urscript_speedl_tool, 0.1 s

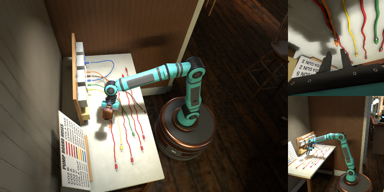R -96 1149 623, -1 87 -50, 100 0 -2, 27. Camera 1229, 10 81 58, 99 -12 0

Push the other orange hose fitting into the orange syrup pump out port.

speedl(in_tool([-0.004, -0.002, 0.012, 0.00, 0.00, 0.00]), a=5)
rq_move(193)
